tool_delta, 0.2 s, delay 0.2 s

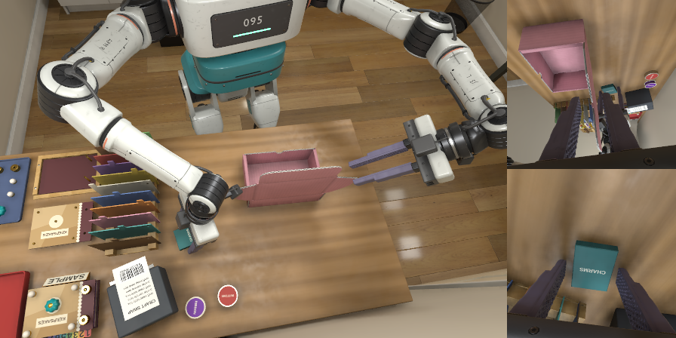R -129 772 148, -29 95 -12, 40 0 -92, 72. L 265 578 253, -74 67 -7, 12 3 -99, 30. Base. Camera 791, 5 91 40, 100 -6 0

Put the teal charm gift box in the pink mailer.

R500500503500500500500 L500500500 B500500500
